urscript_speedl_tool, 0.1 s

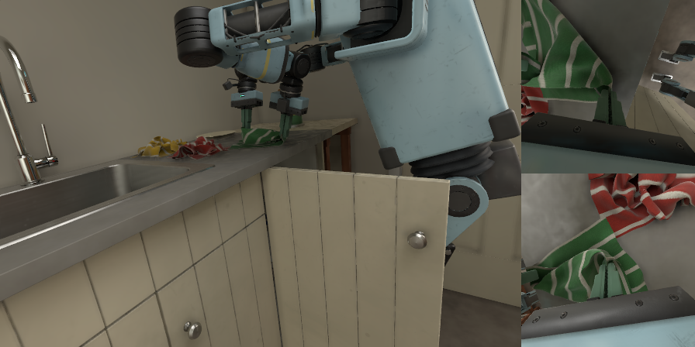R -63 92 988, -13 97 -20, -82 1 57, 3. L 63 115 881, -22 95 22, 79 30 -54, 2. Base. Camera 1064, -3 26 96, 99 12 0

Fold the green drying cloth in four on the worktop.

speedl(in_tool([-0.003, 0.000, 0.072, 0.00, 0.00, 0.00]), a=5) # right
rq_move(255) # right
speedl(in_tool([0.000, 0.000, 0.000, 0.00, 0.00, 0.00]), a=5) # left
rq_move(255) # left
set_base([0.000, 0.000, 0.00])
